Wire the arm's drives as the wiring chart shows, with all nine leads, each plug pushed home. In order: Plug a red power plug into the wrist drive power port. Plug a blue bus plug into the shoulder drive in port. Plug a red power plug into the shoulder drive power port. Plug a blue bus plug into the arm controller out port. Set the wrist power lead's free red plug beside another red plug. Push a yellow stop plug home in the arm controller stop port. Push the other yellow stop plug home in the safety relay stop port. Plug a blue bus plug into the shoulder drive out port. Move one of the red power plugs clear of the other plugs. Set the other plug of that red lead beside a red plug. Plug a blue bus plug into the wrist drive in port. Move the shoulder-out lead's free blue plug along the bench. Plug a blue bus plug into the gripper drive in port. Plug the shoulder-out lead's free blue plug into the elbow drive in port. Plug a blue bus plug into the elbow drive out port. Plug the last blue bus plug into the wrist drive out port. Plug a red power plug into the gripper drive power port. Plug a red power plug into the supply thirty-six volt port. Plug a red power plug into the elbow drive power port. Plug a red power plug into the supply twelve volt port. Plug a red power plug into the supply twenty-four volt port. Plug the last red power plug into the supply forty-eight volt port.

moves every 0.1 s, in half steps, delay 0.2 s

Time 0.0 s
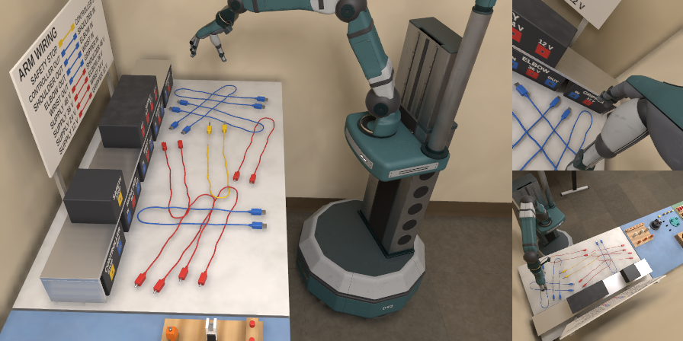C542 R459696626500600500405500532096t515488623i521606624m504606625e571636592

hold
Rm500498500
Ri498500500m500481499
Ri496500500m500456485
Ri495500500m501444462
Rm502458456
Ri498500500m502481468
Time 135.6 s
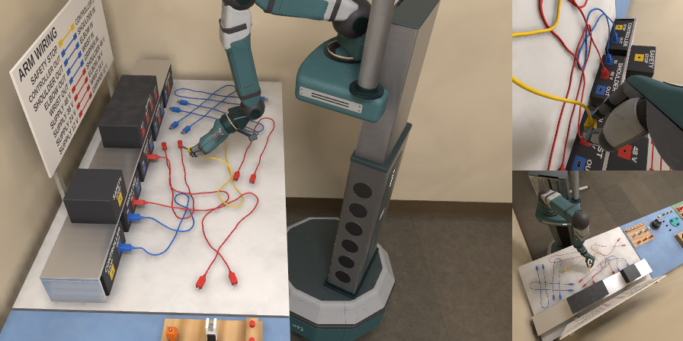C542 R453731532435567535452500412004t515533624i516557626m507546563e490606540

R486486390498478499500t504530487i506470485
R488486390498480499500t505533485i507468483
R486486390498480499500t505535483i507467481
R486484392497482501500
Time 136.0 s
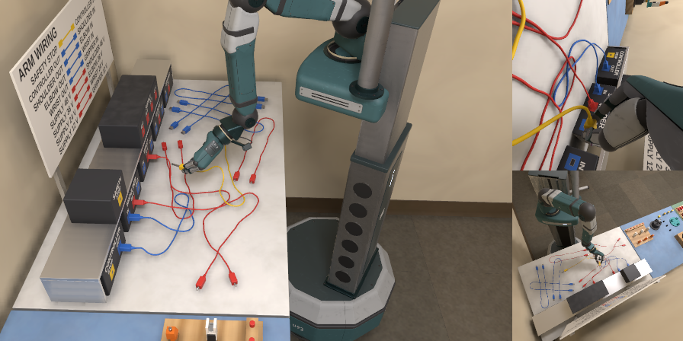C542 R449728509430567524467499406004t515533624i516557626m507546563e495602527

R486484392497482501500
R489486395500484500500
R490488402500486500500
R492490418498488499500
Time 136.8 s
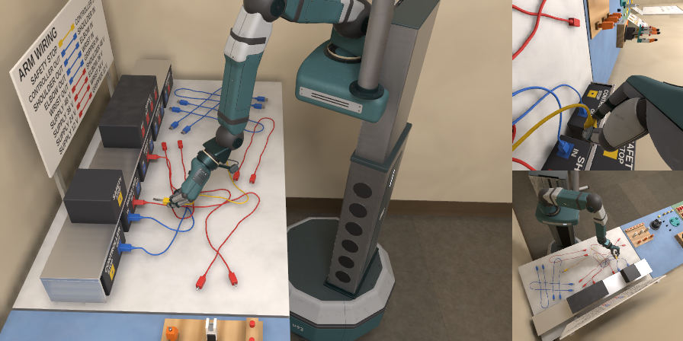C542 R444724471427568509486498401003t515533624i516557626m507546563e505602512

R503500499t503516495i503484494
Rt502516495
hold
hold
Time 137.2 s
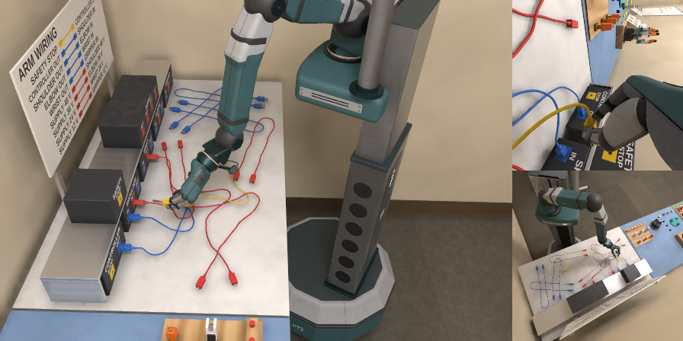C542 R444723470427568508487498401004t516533624i516558626m507546562e505602512

hold
B502500502
B511500511
B526501526
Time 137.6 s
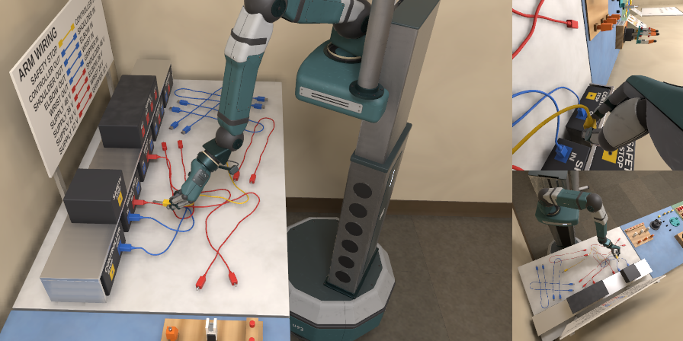C542 R444723470427568508487498401004t516533624i517558626m507545562e505602512

R497500501500500500500 B540502542
B547502550
R499500497 B546502548
B537502539
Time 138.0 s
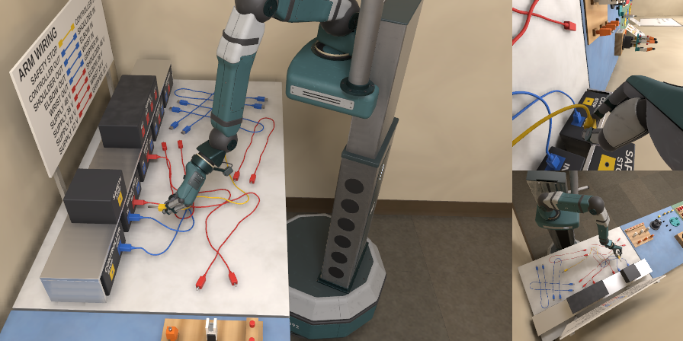C542 R441723464426568502495498400004t516533624i517558626m507545562e500602511

R503500499 B522501524
hold
R503498502
hold
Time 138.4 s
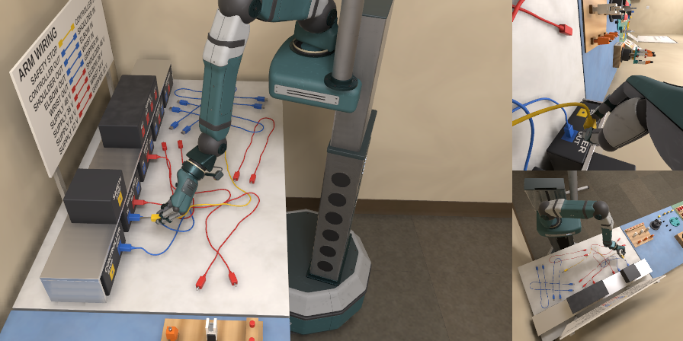C542 R439724457427568495505498400004t516533624i517558626m507545562e492602509

hold
hold
Rt503517494m500500501
hold
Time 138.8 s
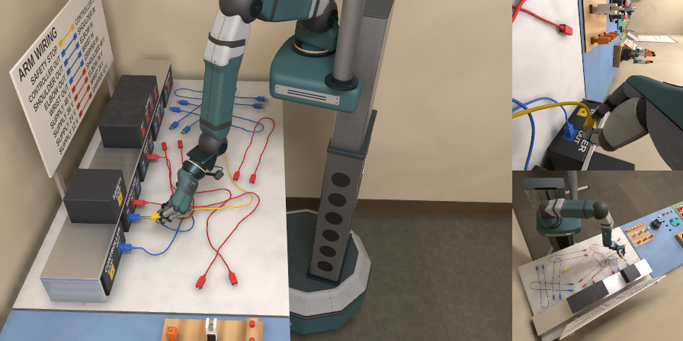C542 R439724458426568495505498400004t516533624i517558626m507545562e491602509

hold
hold
R493514474496500499500
R485530442491498499500
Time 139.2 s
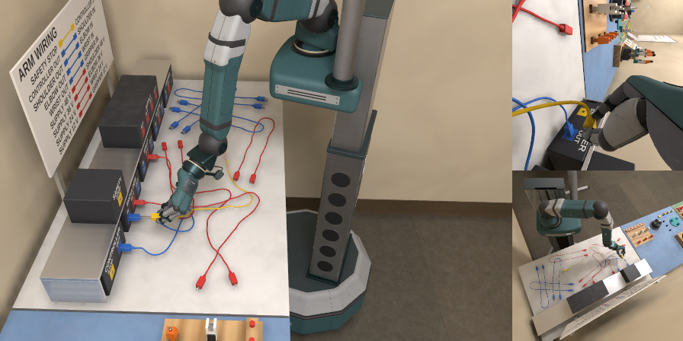C542 R439724458426568495505498400004t516533624i517558626m507545563e491602510

R480544422488498499500t503518494i502481493
R478548414487498498500t503522492i503478490
R480546415486498500500t504525490i504475488
R483540421488498499500t504528488i506472486
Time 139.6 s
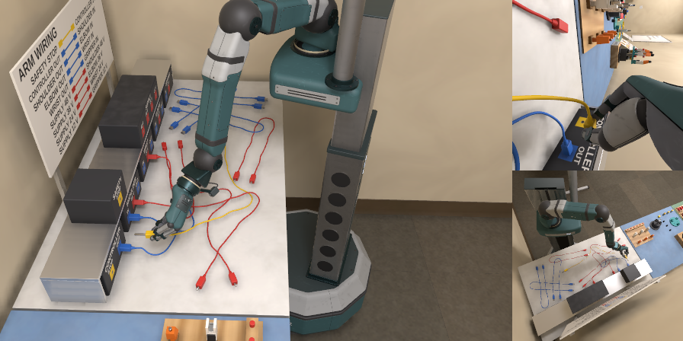C542 R435730445427568491505492400004t517533624i516558626m507546563e491611506

R488534435490498501500t504532485i506470484
R493526450491498499500t504535483i507467482
R497514472
hold
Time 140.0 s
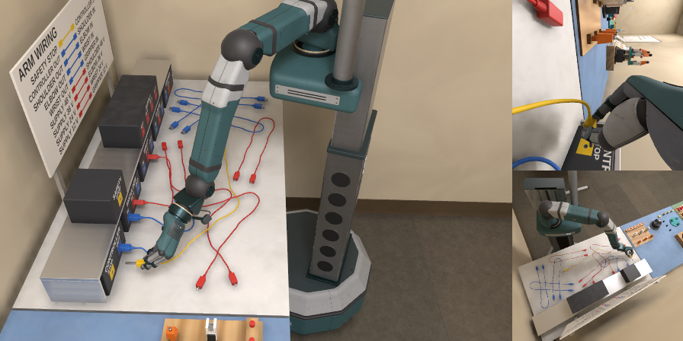C542 R431739430427567485506484401003t517533624i516557626m507546563e492627502

Rt503531486i506469484
Rt502524490i505476489m500500499
Rt501517494i503483493
R497504498512496501500t501516495i503484494
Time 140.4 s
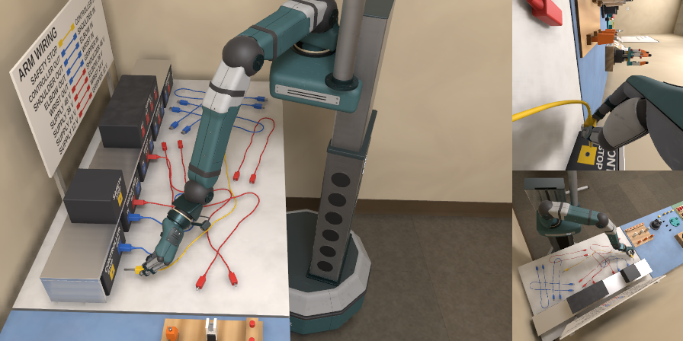C542 R431740428428567484506483402003t517533624i516557626m507546563e493631501

R492508497523492501500
R485510497529490500500t501518494i503481493m500500501
R479508498526492498500
R477506499516496498500t501522492i504478491
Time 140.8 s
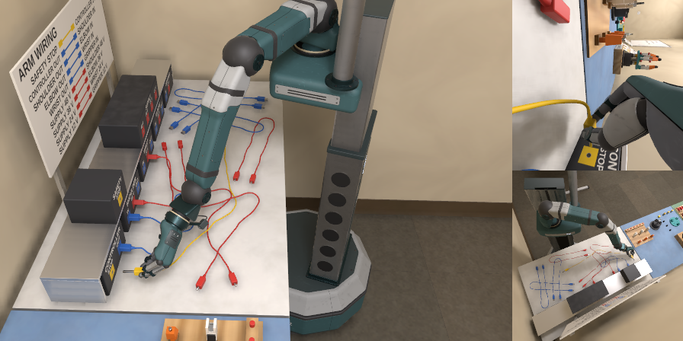C542 R430741427428568488510493401004t517533624i516558626m507546562e493631501

R478502500506500499500t502521492i504479491
R486498500t501517494i503483493
hold
R499500502500500500500
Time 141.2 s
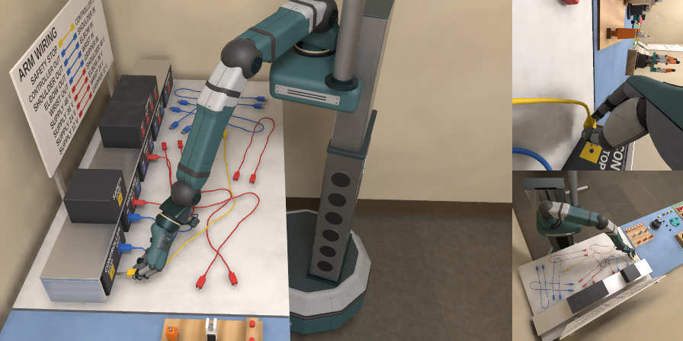C542 R426742427428569494512503401004t516533624i517558626m507546563e491633502

hold
hold
hold
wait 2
R500498500494504498500
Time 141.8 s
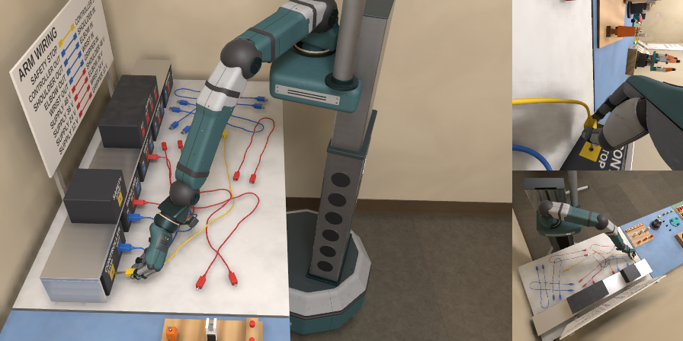C542 R425742427428569494511503401004t516533624i516558626m507546563e491634502

R497500501491506496500
R494500501494504498500
R494500501497502501500
R494500501
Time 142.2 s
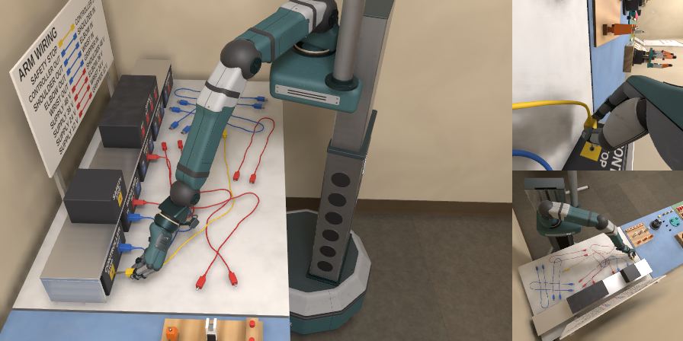C542 R425742427429570493509499400004t516533624i516558626m507546563e491634503

R493500500
R493500500
R494500501
R494498501
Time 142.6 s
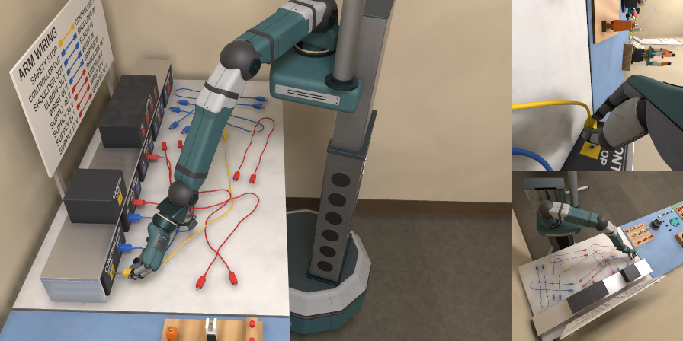C542 R423742427429570493508499400004t516533624i516558626m507546563e491635503

R493498500500500500500
hold
hold
hold
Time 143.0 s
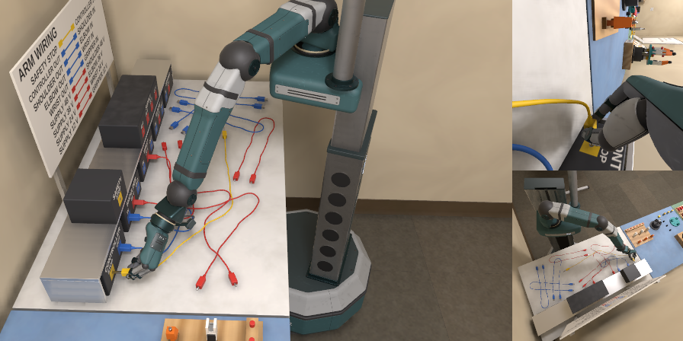C542 R422742427429570494508499400004t516533624i516558626m507546563e490635503

hold
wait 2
R496500499500500500500
R490500501
R489500502
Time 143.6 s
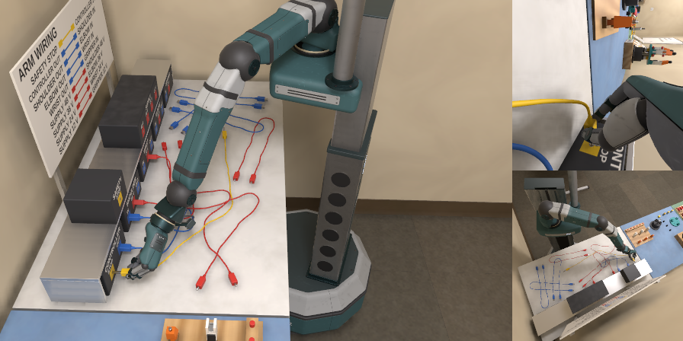C542 R422742427429570494508499400004t516533624i516558626m507546563e490636503

R489500502500500500500
R487500501t501520493i504480492
R484500502500502500500t501524491i505477490
Rt501527489i504473487
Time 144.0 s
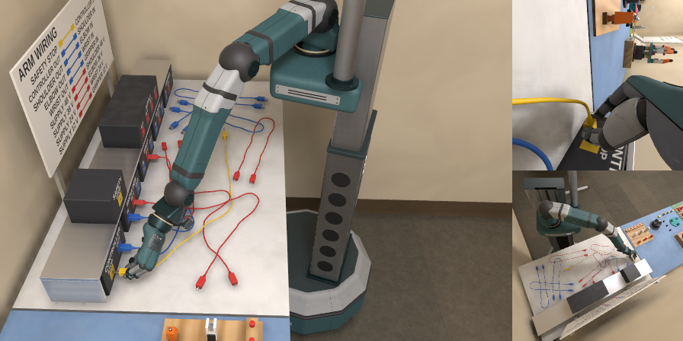C542 R420742427428570495507500400004t517533624i516558626m507546563e490637504

Rt501530487i503470484
Rt503533485i507467483
R496500502t503534483i507466481
R500500500t503534484
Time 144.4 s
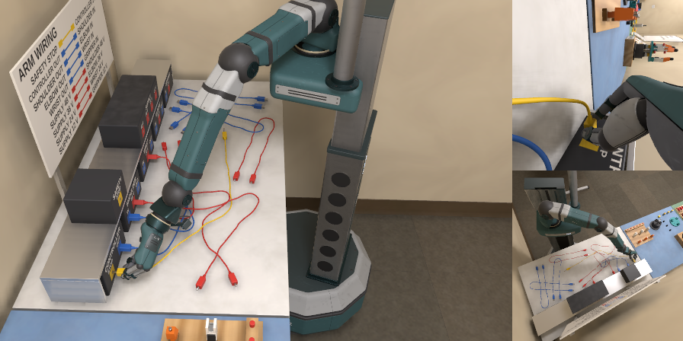C542 R419742427429570495506500400003t517533624i516558626m507546563e490637504

hold
hold
hold
R500500500500500500500
hold
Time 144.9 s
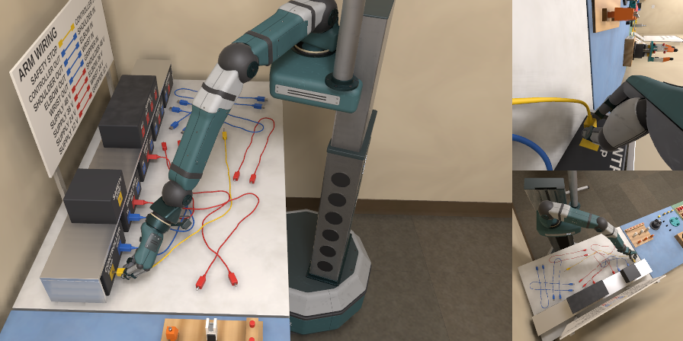C542 R419742427429570495507499400003t516534624i516558626m507546563e489637504

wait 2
Rt502532485i506467482
Rt501516494i503483493
Rt500499500i500501500
Rt500498500i499502500
Rt500496500i499504500
Rt500495500i499506499m500499503
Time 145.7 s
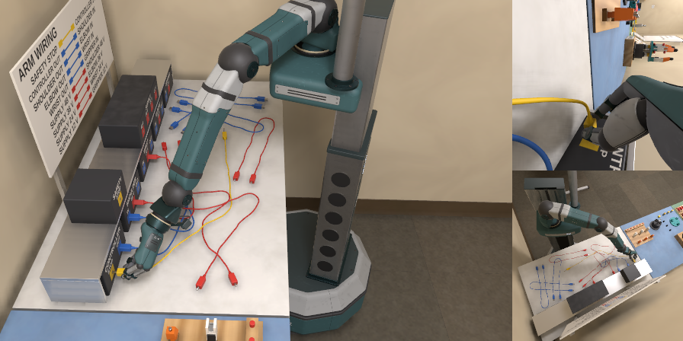C542 R419742427429570495506499400004t516533624i517559626m507546563e490637504

Rt499495500
Rt499499500m500499507
Ri500501500m500500503
R513500502i500499500m500498505
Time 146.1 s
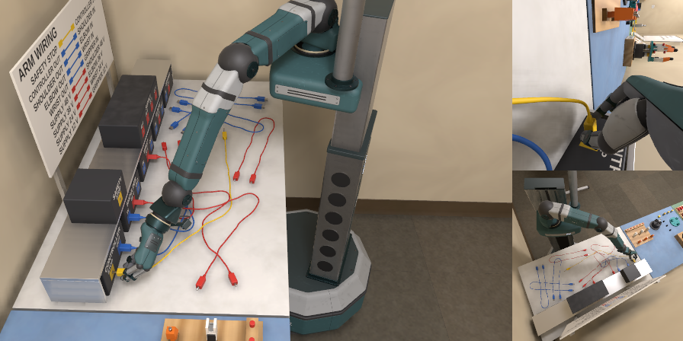C542 R419742427429570495507499400012t516528624i515564625m507545565e490637504

R533502500498498499500m499499504
R532500499m499500505
R514500500500498500500m500500502
Rm500500502
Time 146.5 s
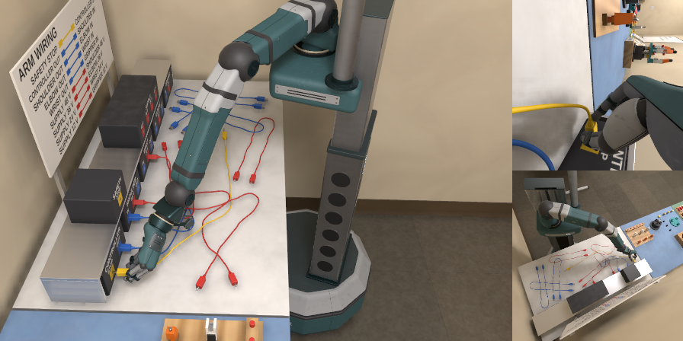C542 R422743427429570494507499400011t515528624i515565625m507543571e490636503

R502502501m500500501
hold
hold
hold
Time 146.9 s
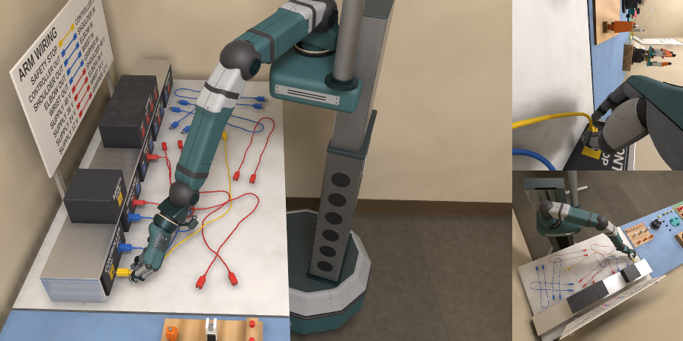C542 R424743427429570493508499400011t515528624i515565625m506543574e491635503

Rt500504500i500496500
hold
Ri500496500
Rt499503500i500496500
Rt499503500i500496500
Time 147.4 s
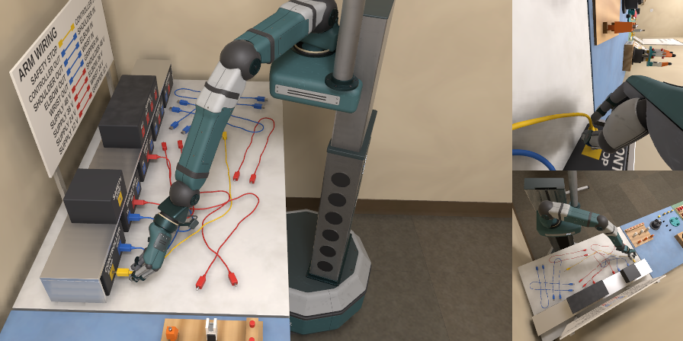C542 R424743427429570493508499400007t516531624i515562625m506543574e491635503

Rt500503500i501496500
Rt500503500i500495500
Rt500503500i500495500
Rt500503500i500495500
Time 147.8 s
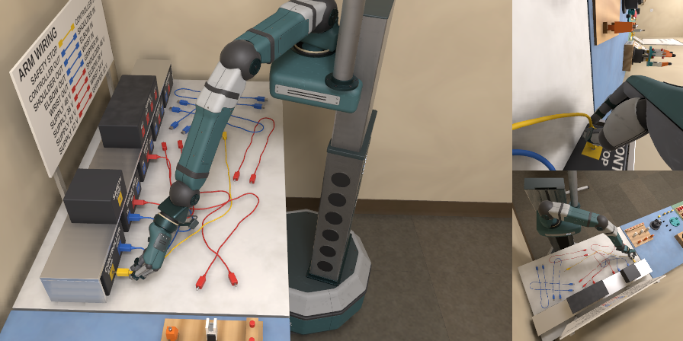C542 R424743427429570493508499400001t515534624i516558625m506543574e491635503

Rt500502500i500497500
Rt501510497i502489496m500500499
Rt502519493i504479491m500500497
Rt503526489i505473487
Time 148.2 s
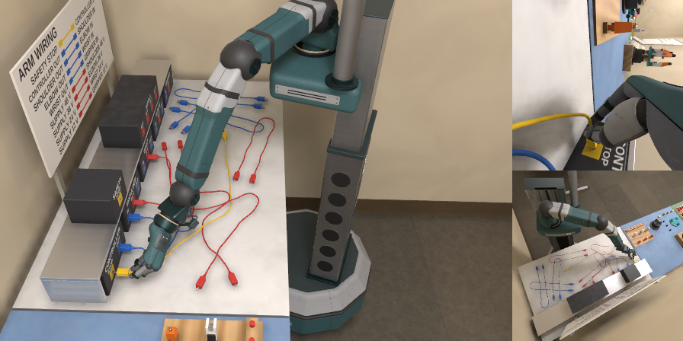C542 R424743427429570493508499400000t515536624i516554626m506543574e491635503

Ri505474487m500500497
Rt503526489i505474487m500500497
Ri505474486m500500497
R496498502m500500497
R492498502t502523491i504477489m500500497
R486498503t502520492i504480491m500500497
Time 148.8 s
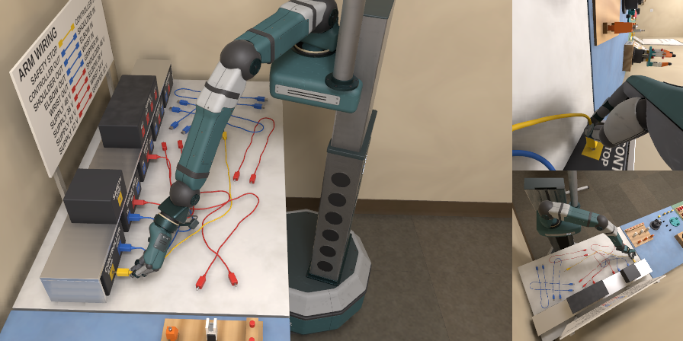C542 R425743427429570493508499400000t515538624i517552626m506543569e491635503

R483496503499502502500t502522491i504477489m500500497
R481494504t503525489i505474487
R475496505t503527487i506471485m500501498
R472496506501502503500
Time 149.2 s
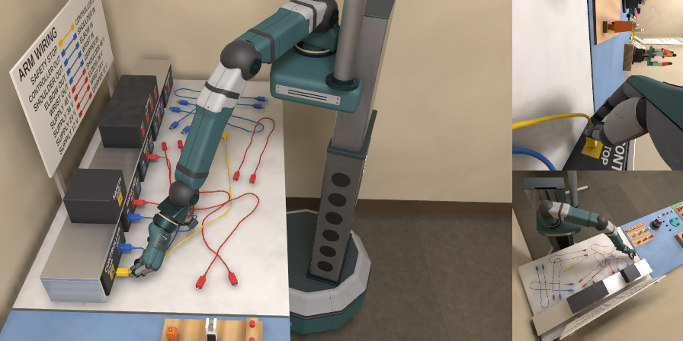C542 R424742428429570494508499400000t516538624i516553626m506543565e491635503

R471496504t502527488
R471496504m500501499
hold
hold
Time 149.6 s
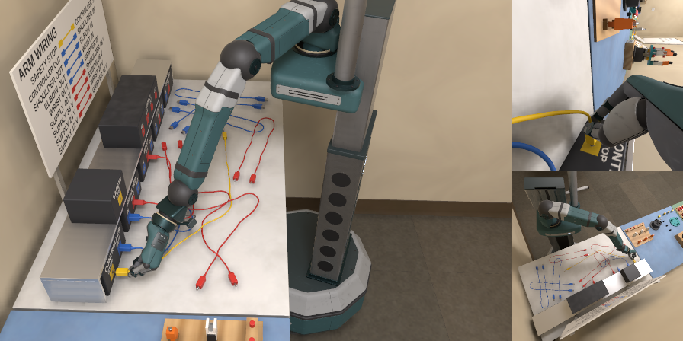C542 R423742428429570494508500400000t518540623i517555626m506544563e490635503

hold
R485496504
R485494504
R486494503
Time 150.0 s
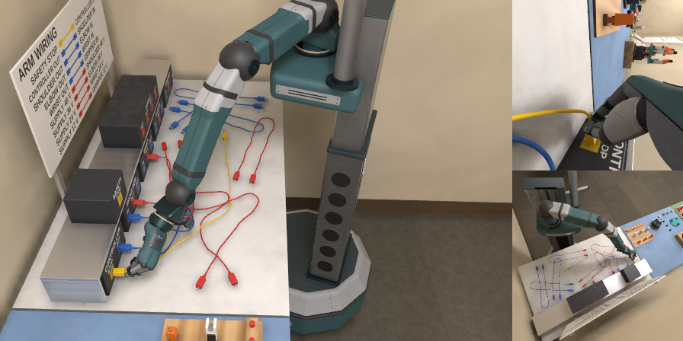C542 R421742428428570495507500400000t518540623i517555626m506545563e490636504

R485496504
R483498508
R479500506
R479500503
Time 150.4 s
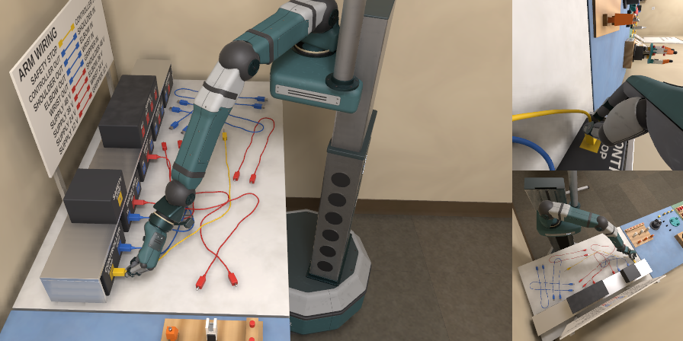C542 R421742428428570495507500400000t518540623i517555626m506545563e490635504

R483498501
R486496500
R484496502
R485496504
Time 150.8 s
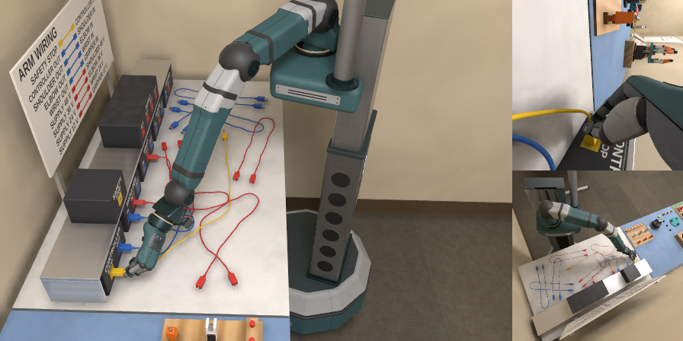C542 R421742428428570495507500400000t518540624i516555626m506545563e490636504

hold
hold
R499500502500500500500
hold
hold
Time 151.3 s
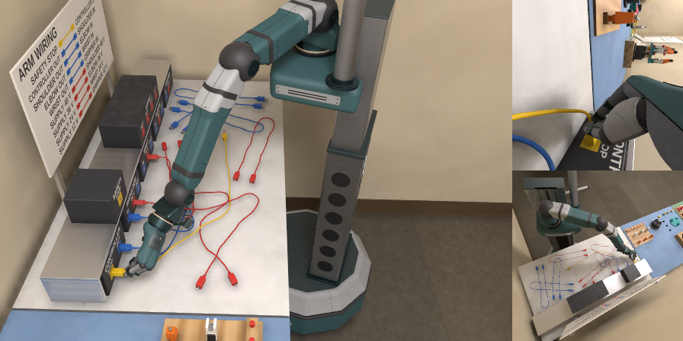C542 R421742428428569495507500400000t518540623i516555626m506545563e490636504

hold
R500500500500500500500 B500500500
hold
hold
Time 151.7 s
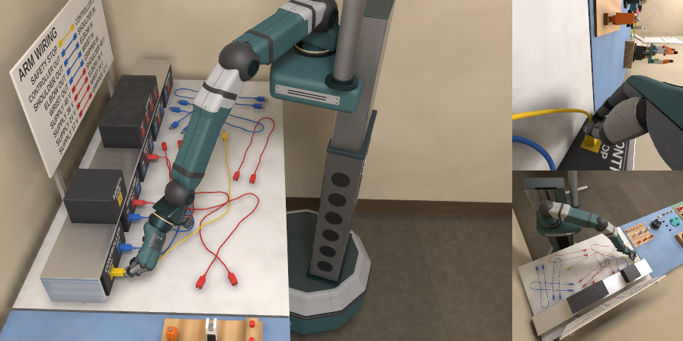C542 R421742428428570495507500400000t518540624i516555626m506545563e490636504

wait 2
Rt501522490i506472487m500500501
Rt499508496i502488494m500498503
Rt498491500i499509499m500500506
Rt498485501i499516500m500499506
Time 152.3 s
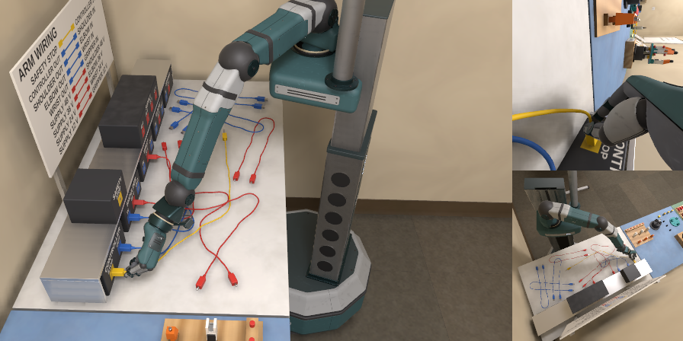C542 R421742428428570495508500400000t517540624i516555626m506545563e490636504

Rt498483501i499516499
Rt499489501i499510500m500500502
Rt500496500i500502499m500500502
Ri500499500m500500502
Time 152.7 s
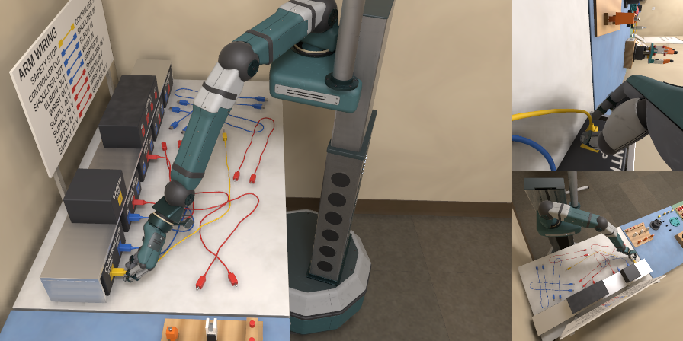C542 R421742428428570495507500400016t515525624i515569625m506544569e490636504

R511492502t500501500m500500502
R531482501499496502500m500500502
R547466512m500500502
R548450532500498500500m500500502
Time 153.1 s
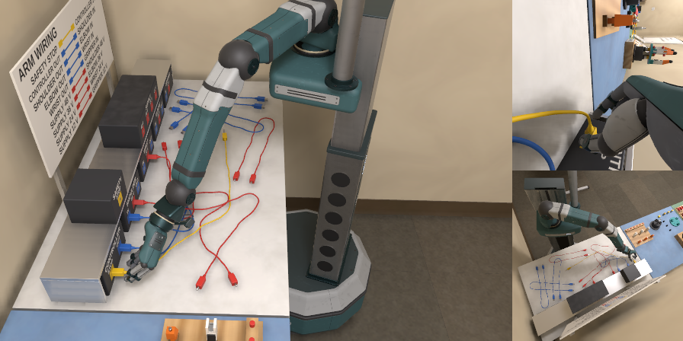C542 R422741428428570494508500400018t515524624i515570625m506544572e490635504

R538452559m500500502
R522470586500506500500
R510484605501510498500
R504490610501512498500
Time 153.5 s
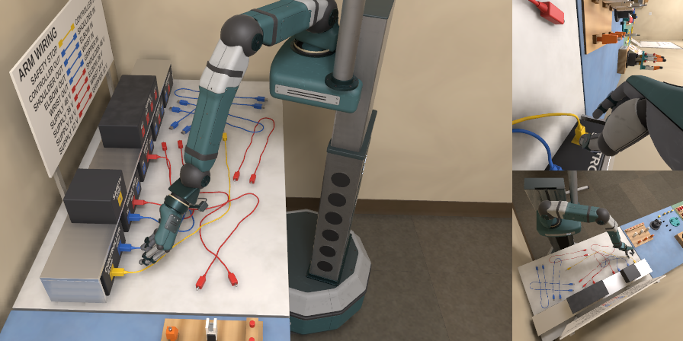C542 R432732437428569493509499400018t515524624i515570625m506544574e492619503

R502490609500512500500
R501490611500514500500
R501492611500514500500
R501492611500514500500
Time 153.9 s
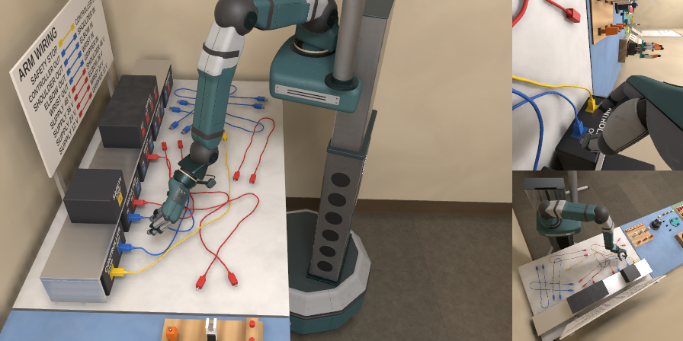C542 R433730459428569499501499400018t515524624i515570625m506544574e488609509

R501492611503516499500
R501490611501516498500
R503490612500518500500
R501490611500518500500
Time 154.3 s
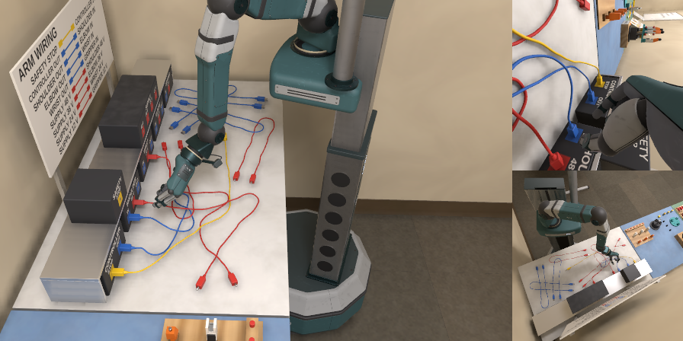C542 R434728482429570507490499401018t515524624i515570625m506544574e484602516

R501492611502520501500
R501490611502520501500
R502490606500520500500
R502492602500520500500
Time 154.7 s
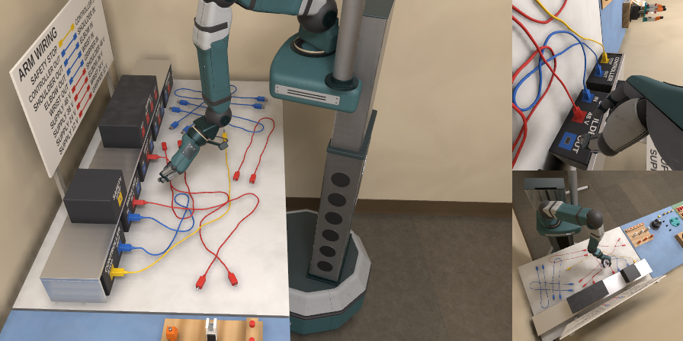C542 R435726505430570516477499403018t515524624i515570625m506544574e479599526

R501492589500518500500
R499494574500516500500
R499496552502512501500
R500498526
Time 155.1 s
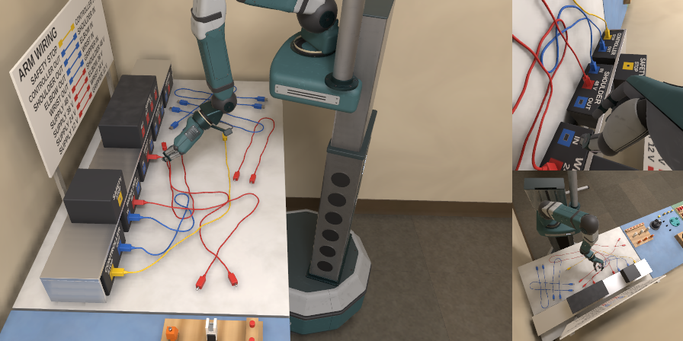C542 R435724525433570526463499407018t515524624i515570625m506544574e474597536

hold
hold
hold
B496500500
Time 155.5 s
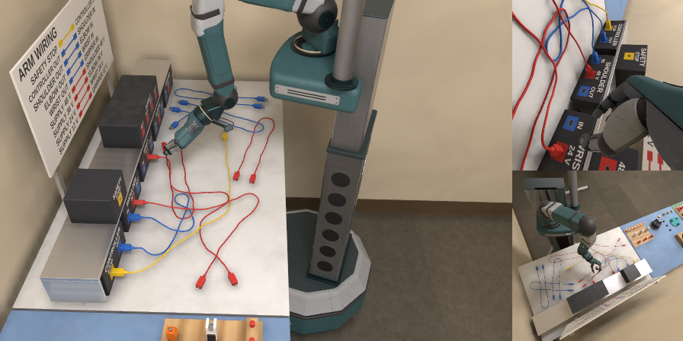C542 R435724530434569528460499408018t515524624i515570625m506544574e472596539

B486500500
R503498499500500500500 B472500501
B458500503
B447499504
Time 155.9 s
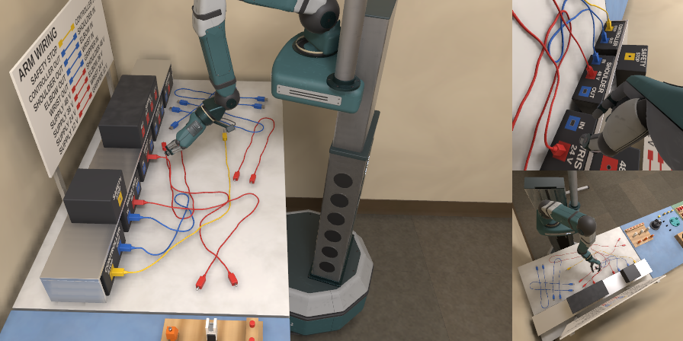C542 R438724530434570529459499409018t515524624i515570625m506544574e474596539

B442499503
R500500500 B441500501
B444500499
B452500500
